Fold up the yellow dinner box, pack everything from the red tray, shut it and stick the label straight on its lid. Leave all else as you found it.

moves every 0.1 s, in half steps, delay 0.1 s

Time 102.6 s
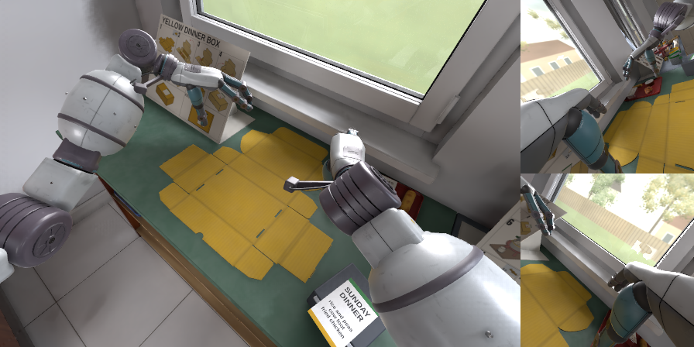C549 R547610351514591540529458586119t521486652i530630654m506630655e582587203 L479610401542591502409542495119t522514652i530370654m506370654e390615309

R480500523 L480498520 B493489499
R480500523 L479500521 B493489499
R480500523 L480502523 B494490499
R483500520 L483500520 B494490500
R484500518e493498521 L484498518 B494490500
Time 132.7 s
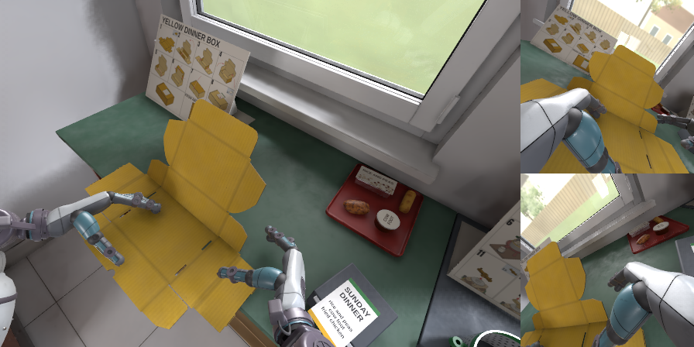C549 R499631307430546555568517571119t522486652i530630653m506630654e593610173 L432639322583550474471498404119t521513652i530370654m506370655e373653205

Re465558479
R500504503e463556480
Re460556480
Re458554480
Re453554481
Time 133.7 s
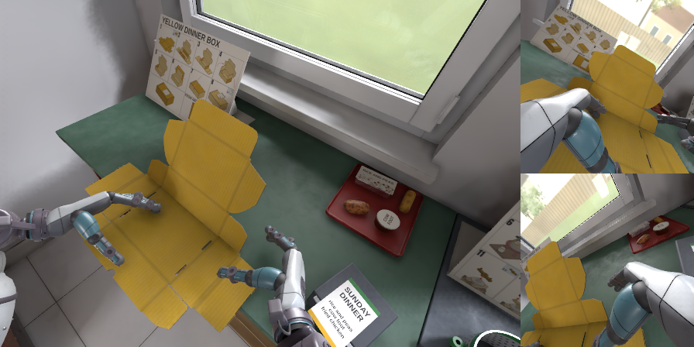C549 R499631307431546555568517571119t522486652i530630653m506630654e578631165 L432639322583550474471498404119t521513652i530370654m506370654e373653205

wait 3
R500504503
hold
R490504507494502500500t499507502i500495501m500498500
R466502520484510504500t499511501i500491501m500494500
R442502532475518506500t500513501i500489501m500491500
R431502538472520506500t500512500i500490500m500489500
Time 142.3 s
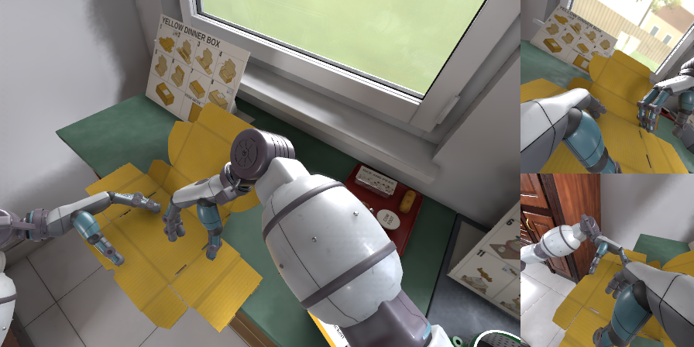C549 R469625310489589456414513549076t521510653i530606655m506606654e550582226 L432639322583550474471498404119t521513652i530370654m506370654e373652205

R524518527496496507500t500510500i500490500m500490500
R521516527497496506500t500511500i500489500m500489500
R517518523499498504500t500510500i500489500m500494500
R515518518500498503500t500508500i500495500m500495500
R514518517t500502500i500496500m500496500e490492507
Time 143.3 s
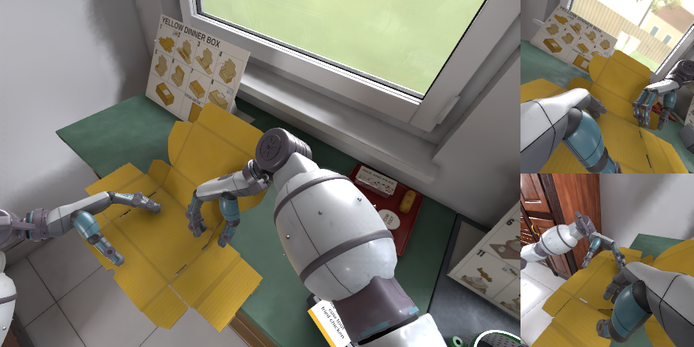C549 R477631319484587454411508546043t521526653i530588654m506590654e542579230 L432639322583550474471498404119t521513652i530370654m506370654e373653205

Rt500501500i500501500m500499500
Rt500499500
hold
R500504503
hold
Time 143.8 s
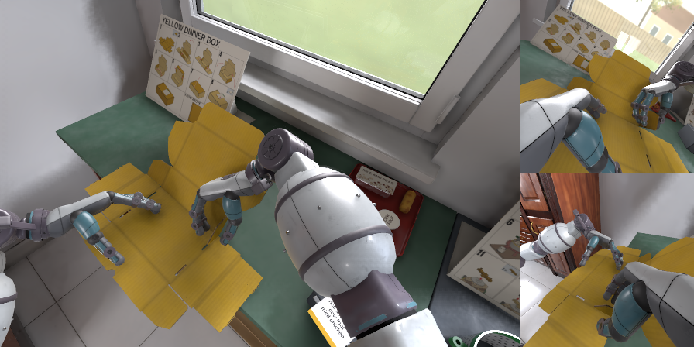C549 R478633320484587454411508546042t521527653i530589655m506589654e541578230 L432639322583550474471498404119t521513652i530370654m506370654e373653205

Rt502514501i500492501m500513501
Rt502522498i501483496m500514501
Rt503525495i501483496m500513501
Rt504527492i500483494m500513499
Rt504524492i499484493m500509499
Rt504523491i499484493
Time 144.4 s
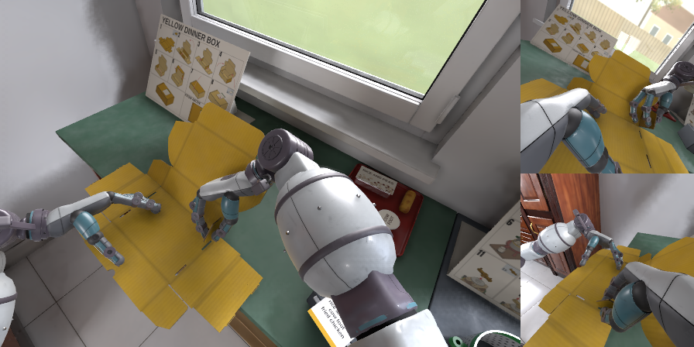C549 R478633320484587454411508546017t524551650i531572651m506606655e541578230 L432639322583550474471498404119t521513652i530370654m506370654e373653205

Rt504527487 Lm491500500
Rt504528486
hold
hold
hold
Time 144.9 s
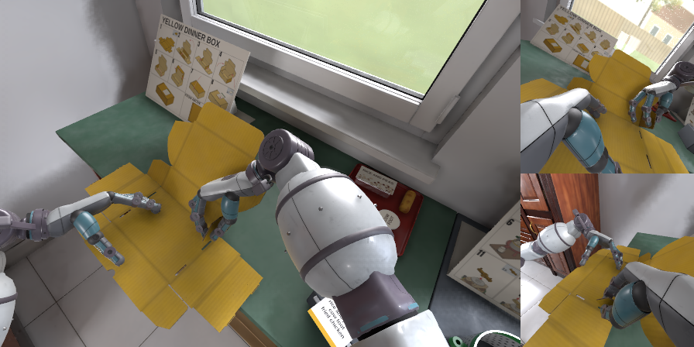C549 R478633320484587454412508546017t525555650i531573652m506611654e542578230 L432639322583550474471498404119t521513652i530370654m506370654e373653205

R493506499516498487500
R486510491528498475500
R485512484535498470500
R485516484535498470500
R486516486537498472500e554474483 Lm490500500
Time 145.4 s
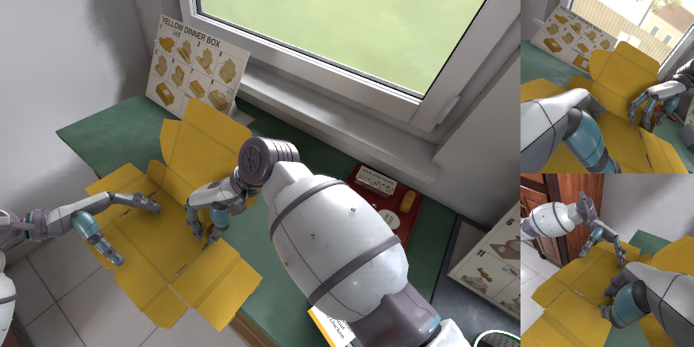C549 R476635317503597475414515548017t526555650i532573652m506611654e555576225 L432639321583550474471498404119t521513652i530370654m506369654e373653205

R484518487537500472500
R486518486537500469500
R483518486533498470500 Lm490501501
R487516496513496473500
R487516504493498476500
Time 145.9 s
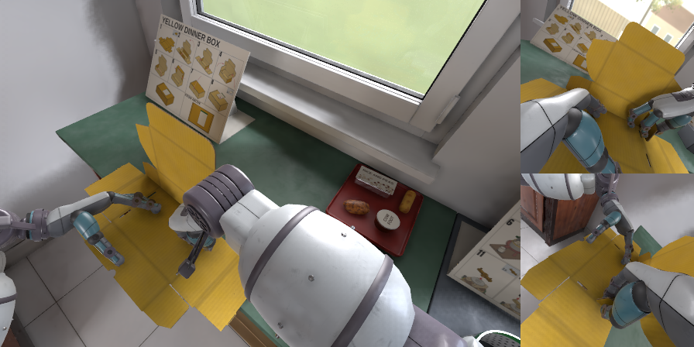C549 R473638315526597502418521553017t525555650i532573652m506611654e562570223 L432639322583550474471498404119t521513652i530370654m506369654e373653205

R491514508487500484500
R496516504489500491500m500503502
Lm490502500
hold
Lm491502500
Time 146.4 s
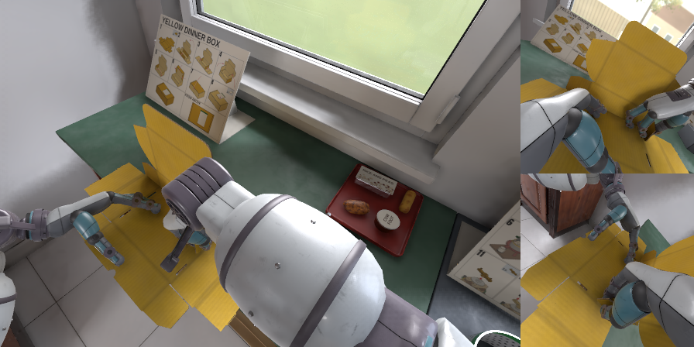C549 R472638315533594498420529552017t525554650i531574652m506609653e556567227 L432639322583550474471498404119t521513652i530370654m506369654e373653205

Rm500505503
hold
R500520500
R500526500
R500528500
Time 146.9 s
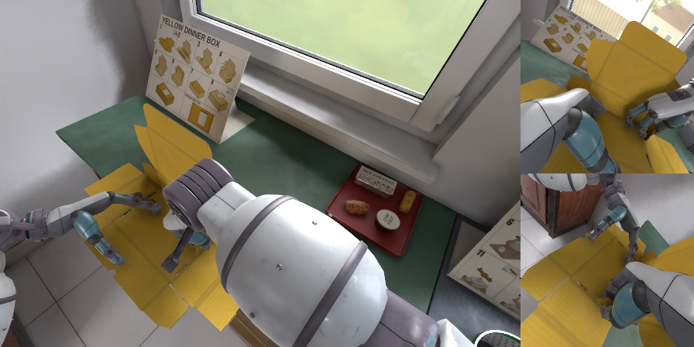C549 R472638315533595499419528552016t525554651i531573652m506608654e556567227 L432639321583550474471498404119t521513652i530370654m506369654e373653205

Rm500505501 Lm491503501
R503528500m499510502
Rm499512502
Rm500513501 Lm491504501
Rm500514501
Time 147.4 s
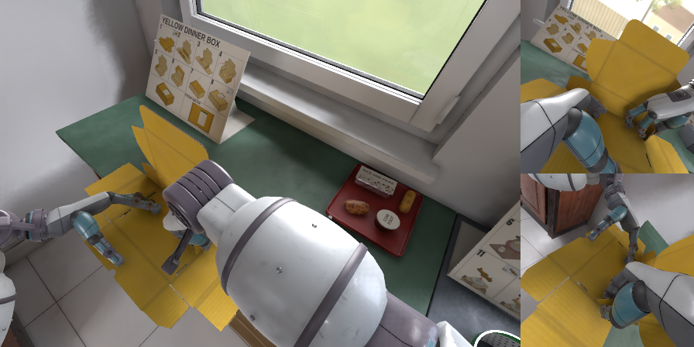C549 R472638315532595500419528552016t526554650i531574652m506608653e556568227 L432639321583550474471498404119t521513652i530370654m506368654e373653205

hold
hold
Lm491505501
hold
hold
hold
hold
Lm492506501
hold
hold
hold
hold
Lm492506501
hold
Lm492507501
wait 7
Lm492508501
hold
Lm492508502
hold
hold
L497492503
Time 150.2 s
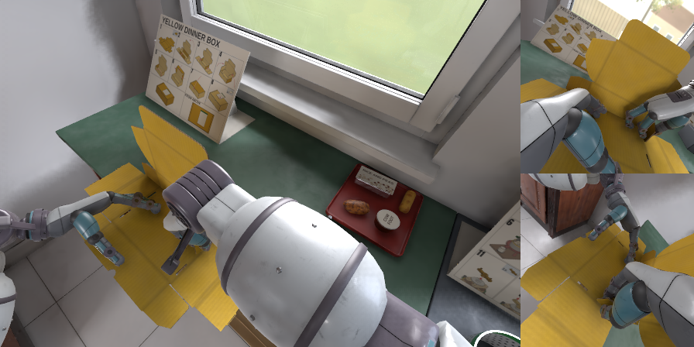C549 R472638315533594499420528552016t526554650i531574652m506609652e556568227 L432639322583550474471498404119t521513652i530370654m506369655e373653205

L486466511489504503500m492508501
L452466548487514504500e469452579
L418480587486522503500m504496499e464424620
L402494606487526501500m506493499e466404636
L405500606490526501500m507494499
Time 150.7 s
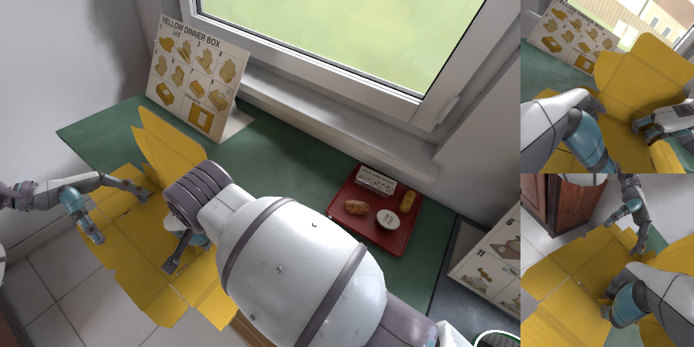C549 R472638315533594499420528552016t526554650i531574652m506608652e556568227 L420633332578549461461490408119t521513652i530370654m500374655e368644219

L422498592492520503500e471392613
L442498578491514506500e466394590
Re486498506 L453502569493510507500e470394580
L473500572491504511500e486396573
L524492584487488524500e508420562
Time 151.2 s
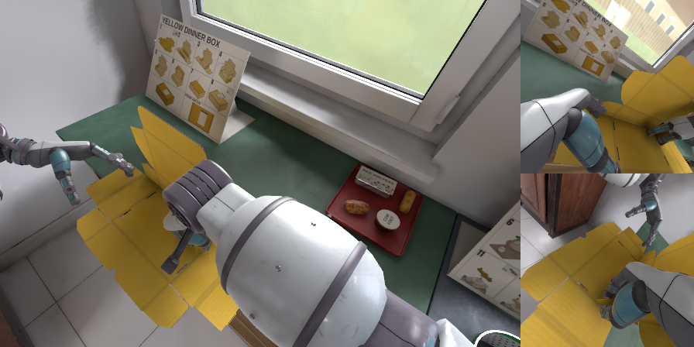C549 R472638315533594499420528552016t526554650i531574652m506608652e556566227 L403631354569546444447480418119t521513652i530370654m506370655e360610253

L570488574486478531500e522458540
L589492530491482525500
L574502486497490514500
L538510456500494506500
L504508448
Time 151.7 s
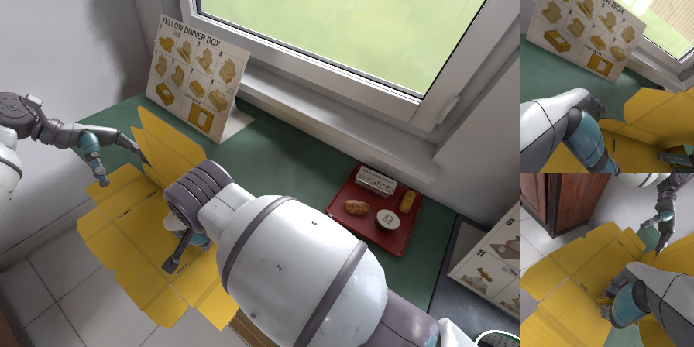C549 R472638315533595499420528552016t526554650i531574652m505608652e556566227 L418629360566554448461466415119t521513652i530370654m506370655e363607256

L479504445
L473504442
L480504438
L496504436
L517506441
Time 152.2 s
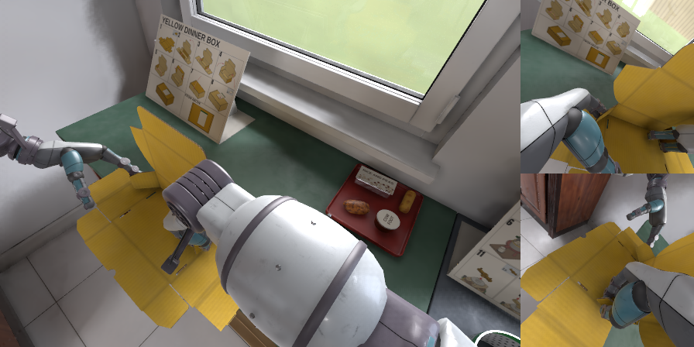C549 R472638315533594499420528552016t526554650i531574652m505608651e556566227 L414629343567555450462467413119t521513652i530369653m506370655e349617238

L536508448
L548512461i500502501
L552512476
L551510492t501500500i500502501
L540506500
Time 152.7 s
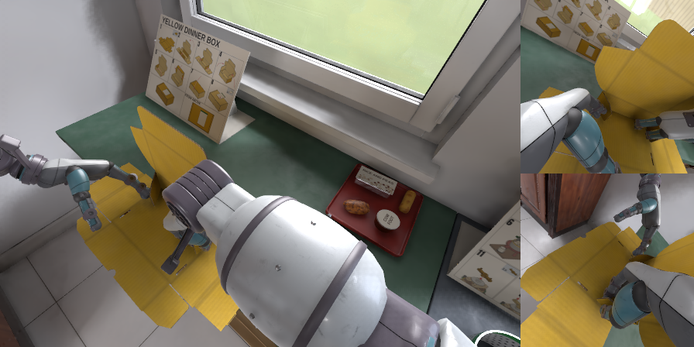C549 R472638315533594499420528552016t526554650i531574652m505608652e556566227 L425630333567554449462466414119t521513652i530372654m506370655e348623232

L523504503
L499504504i500499500
L466504508
L442502510i501499500
L431496504i501498499
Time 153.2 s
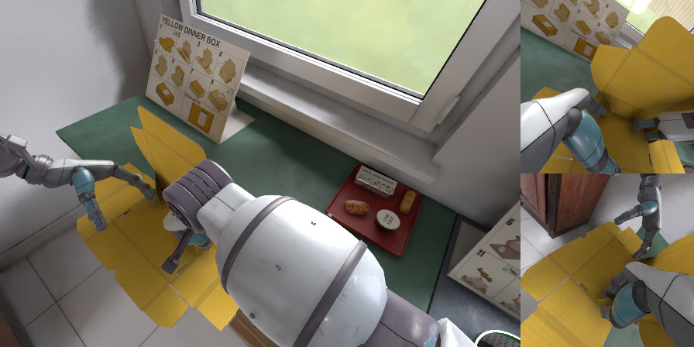C549 R472638315533594499420528552016t526554650i531574652m505608652e556566227 L422630333567554449462466414119t522513652i530372654m506370655e347622232

L431486495
L432476483
L448478470508502500500i500499500
L480486460531502500500
L509494455551502500500
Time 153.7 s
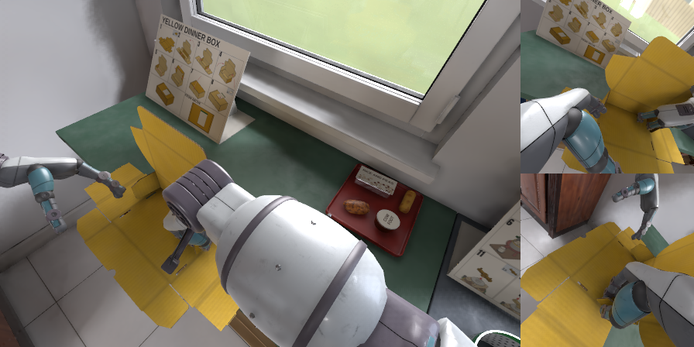C549 R472638315533594499420528552016t526554650i531574652m505608651e556566227 L408625329567557452462471412119t522513652i530369653m506370655e339619227

L520498452559502500500
L521498453561502502500
L523502452559502500500
L521502451561502499500
L521502451561502499500e547574400
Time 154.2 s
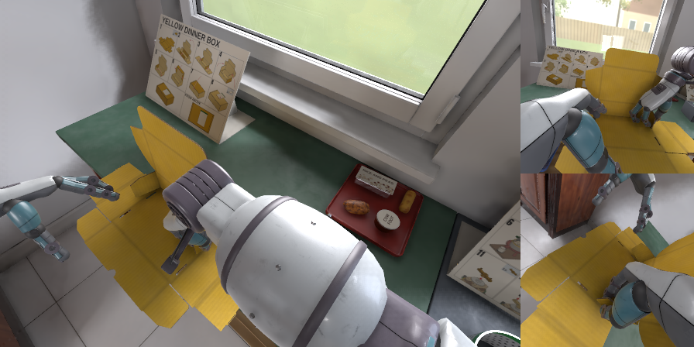C549 R472638315533594499420528552016t526554650i531574652m505608651e556566227 L413624316566575492461525412119t522513652i530370653m506370655e339636198

L521504453561502499500
L523510455561502499500
L521518459561502499500
L519532468561502499500
L517550477559502500500
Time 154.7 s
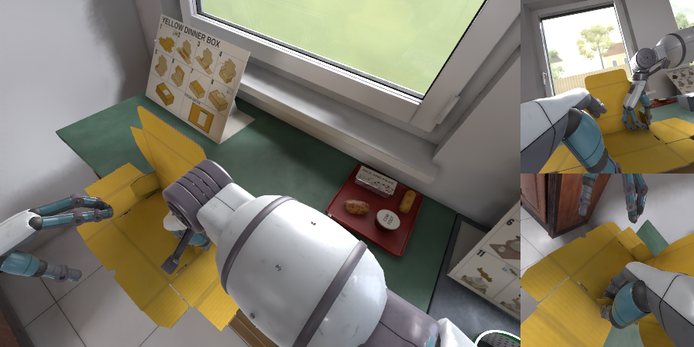C549 R472638315533594499420528552016t526554650i531574652m505608652e556566227 L417625306566570529460565435119t522513652i530370653m506370655e351650177

L516574493558502499500e613552438
L513578504550502499500
L508556509530502499500
L504524507511500500500
hold
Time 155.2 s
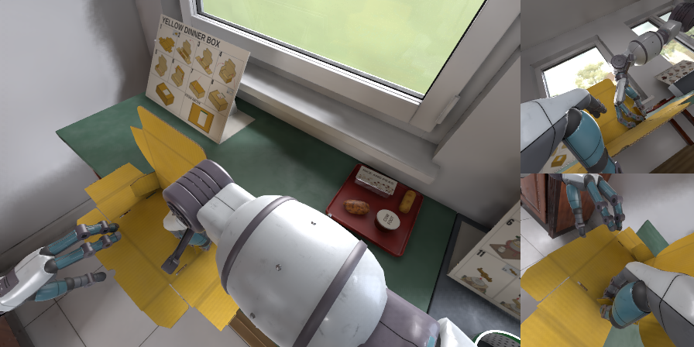C549 R472638315533595499420528552016t526554650i531574652m506608651e556566227 L420638305566552554459585467119t522513652i530370653m506370655e376661163

L500506503
hold
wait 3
L500506506
L499506507
L499506507
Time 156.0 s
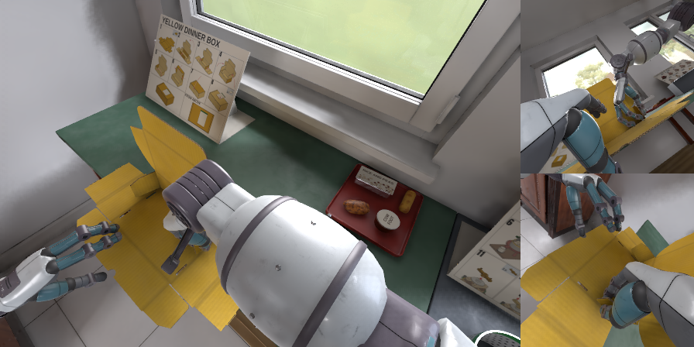C549 R472638315533594499420528552016t526554650i531574652m505608651e556566227 L420639305566553554459585467119t522513652i530370653m506370655e376661164

hold
hold
hold
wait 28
L515502527
L531498548
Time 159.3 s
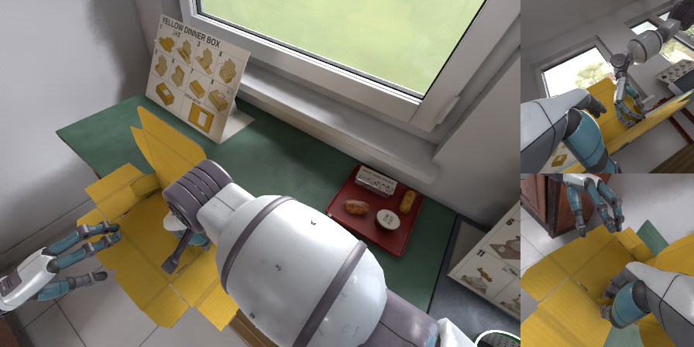C549 R472638315533594499420528552016t526554650i531574652m505608652e556566227 L420639306566553554459585467119t522513652i530370653m506370655e376661164

L530480544499498501500
L515462524496494504500
L507446513497490506500
L511444511496488504500
L518446516494488506500
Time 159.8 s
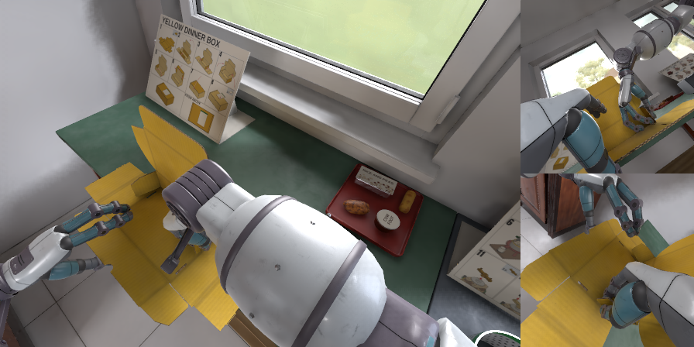C549 R472638316533594499420528552016t526554651i531574652m505608651e556566227 L425631313562555555459583463119t522517651i530370653m506370655e374660172

L527450521494486506500t500495502
L534456528499484501500
L537462534503484497500t501493502e547512527
L539474540506484494500t502492503
L538486544509484492500t503490503
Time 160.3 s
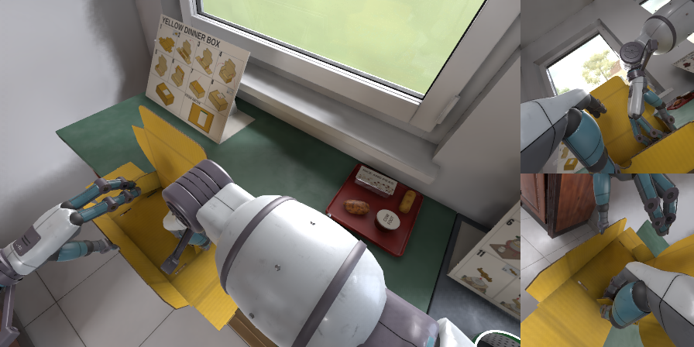C549 R472638316533594499420528552016t526554650i531574652m505608651e556566227 L433618321553557563463582457119t519520649i530370653m506370655e378661179

L537504545509488492500t504488504
L534516543510494493500t504488504
L527526538t504489503
L523528531504498496500
L514522520e521504504
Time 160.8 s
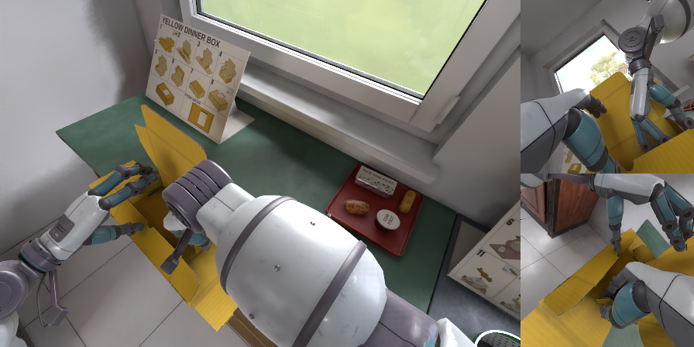C549 R472638316533594499420528553017t526554650i531574652m504609651e556566227 L440620330552551569469586460119t521512652i530370653m506370655e386662183

L506514509e514504497
L490498487497502500500t503494501e494502489
L470486465494504503500t504497501e469498477
L449496443491510506500t503501500e437490462
L434518436490518510500t502501500e414480459
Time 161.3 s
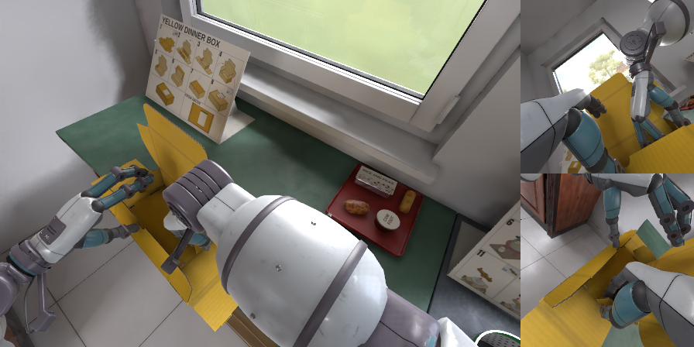C549 R472638316533594499420528553017t526554650i532574652m504609652e557566227 L434618322552556565465583457117t524507653i530370653m506370655e381661180

L415526460489530520500t500503499e391464498
L402522493489542528500t498505499e370442548
L392514519489548537500t497505499e357418589
L390508531489550540500t498504499
L390504534487552541500
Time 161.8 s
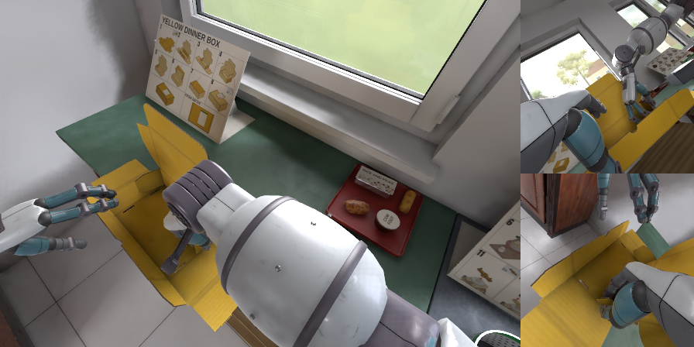C549 R472638316533594499420528553017t526554650i532574652m504609652e557566227 L410623318553574541432566469119t522513652i530370653m506370655e349646191

L388502535487552541500
L385504535487554544500
L388504535487554544500
L408516535489552542500
L435534534489550542500
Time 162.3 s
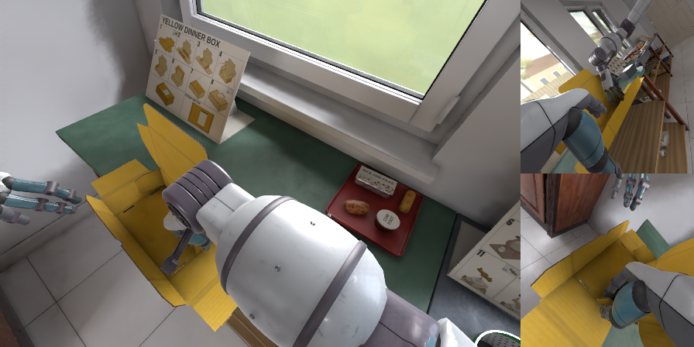C549 R472638316533594499420528553017t526554650i532574652m504609652e556566227 L382625325534593512406534504119t522514652i530370653m506370655e328614219

L467556532489548542500
L497570531490546541500
L514564526493536532500
L511540517494520520500
L503516508497508508500e506486517
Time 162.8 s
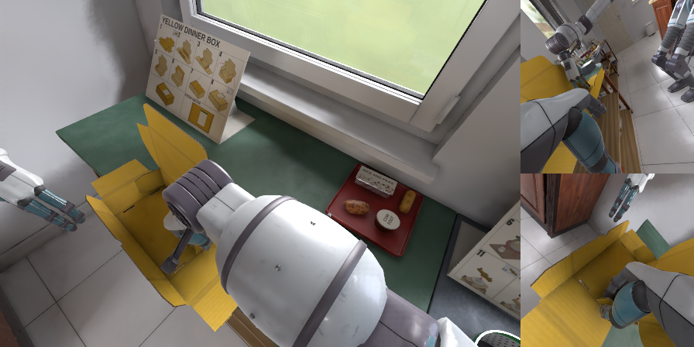C549 R472638316533594499420528553017t526554650i532574652m504609652e556566227 L379639330509600498406509534119t522514652i530370653m506370655e334603237

L499506504
hold
hold
hold
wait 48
L506508534500506500500e518480530
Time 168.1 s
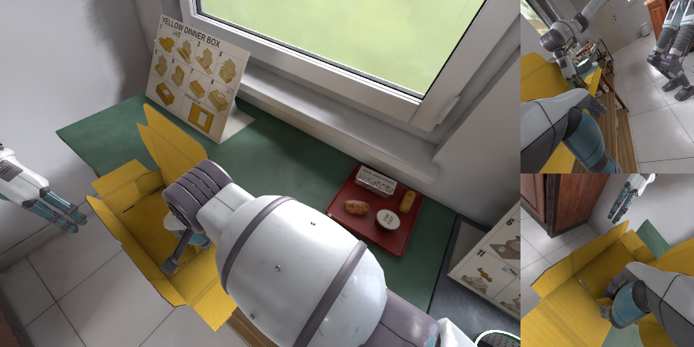C549 R472638316533594499420528553017t526554650i532574652m504609652e556566227 L379639330507600498407507536119t522514652i530370653m506370655e335601239

L511508562500510500500e544470561
L514498576500508500500
L517490574
L529482567
L544482555
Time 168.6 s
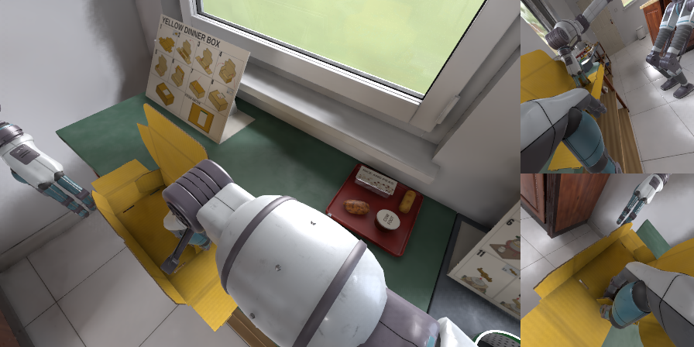C549 R472638316533594499420528553017t526554650i532574652m504609652e556566227 L381639343507600497409508541119t522514652i530370653m506370655e346596252

L559484537
L568486517m499499499
L569488493m499498499
L562492475e483514483
L550500456e458508469
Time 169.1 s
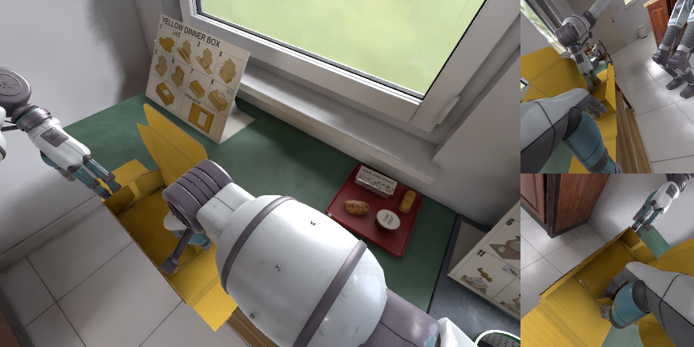C549 R472638316533594499420528553017t526554650i532574652m504609652e556566227 L396634350506600497409507541119t522514652i530370653m506371654e356595259

L537508446499500499500e452510463
L521510462
L503506492i500498499
L482504527
L464504552m500501500
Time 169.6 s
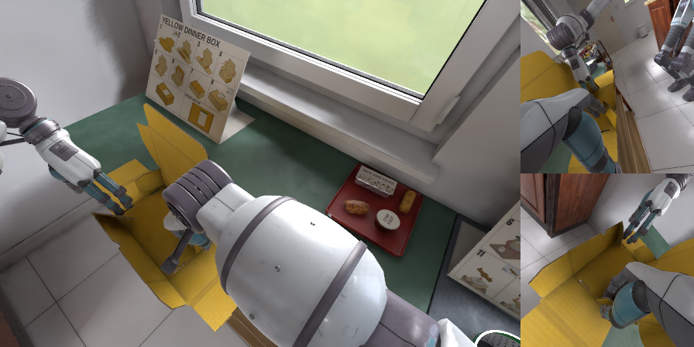C549 R472638316533594499420528553017t526554650i532574652m504609652e556566227 L404633341506600498409507541119t522514652i530371654m506369654e349596254

L446500568i500496499
L432496570499498499500
L422500555499484493500i500497499
L421506531499468484500
L436514504499460479500
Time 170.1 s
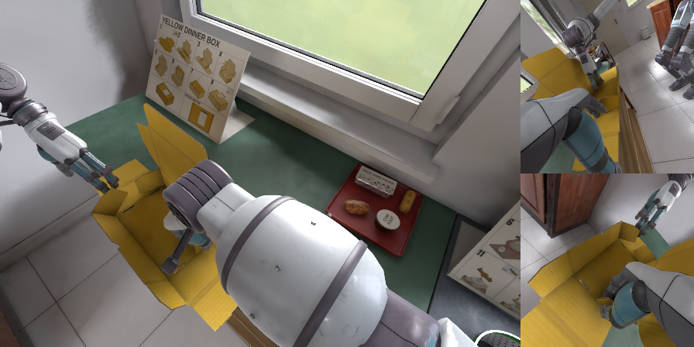C549 R472638316533594499420528553017t526554650i532574652m504609652e556566227 L391632355510599496408511537119t522514652i530369653m506370654e357589262

R500524500492498494500 L456518487499458476500i500501500
L472522477499460476500
R501524499 L475524474499462473500
L476528473499464470500e445560414
L477534474503466466500e466578412
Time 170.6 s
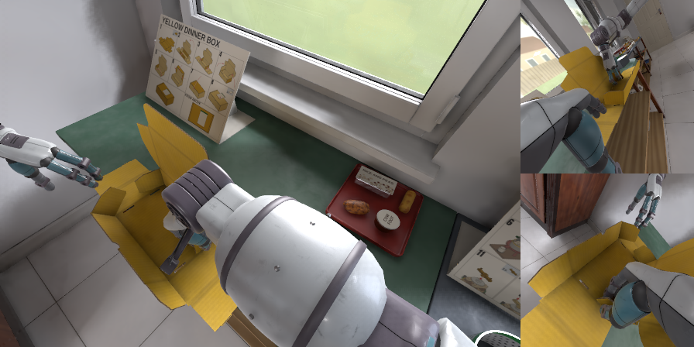C549 R472638316533594500420528553017t526554650i532574652m504609652e556566227 L380636351533594503406533499119t522514652i530370653m506370654e338601242

L479544473506466460500e490596411
L476554470509468458500e505600408
L475564469512468452500
L475574472514468449500
L477586477517470446500
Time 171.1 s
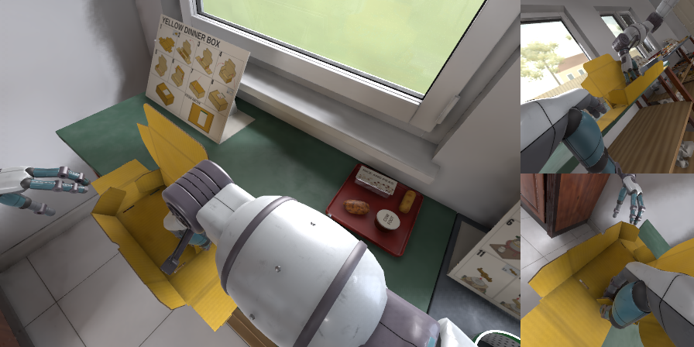C549 R472638316533594500420528553017t526554650i532574652m504609652e557566227 L375647344562575523428566478119t522514652i530370653m506370654e341626220

L484596487519472448500
L497610506520476452500
L508606520520480460500
L513572518513488476500
L508534509504494490500
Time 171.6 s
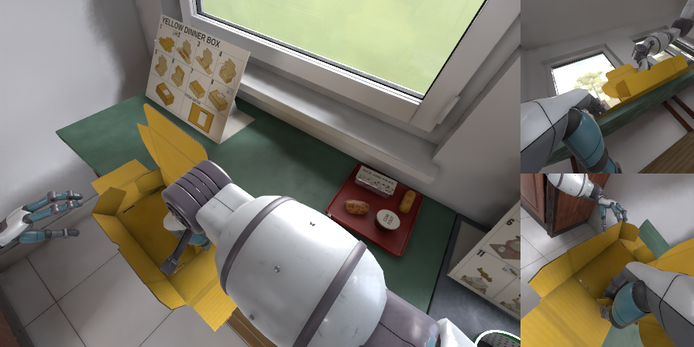C549 R472638316533594499420528553017t526554650i532574652m504609652e556566227 L374669344579539548466592480119t522514652i530370653m506370654e361639221

L501510504
hold
hold
hold
hold
hold
